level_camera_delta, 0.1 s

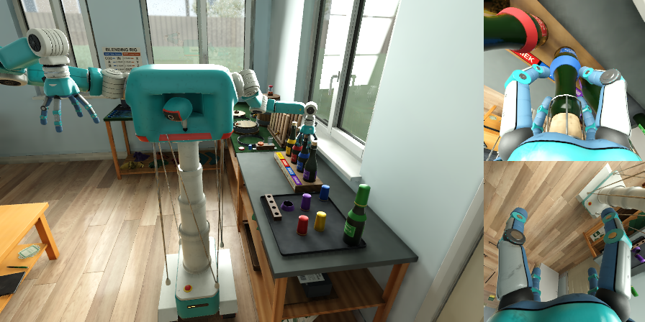R -511 245 760, 0 100 0, 99 0 15, 126, tips 0 -73 123, 72 0 123, 0 72 123, -72 0 123. L 382 580 1413, -1 100 1, 100 1 7, 61, tips 0 37 123, 37 0 123, 0 -37 123, -37 0 123. Base. Camera 793, 1 44 90, 100 -2 0

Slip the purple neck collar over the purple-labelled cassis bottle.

R500500500t500500500i500500500m500500500r500500500 L500476501500500500510t500505500i505500500m500495500r495500500 B500500500
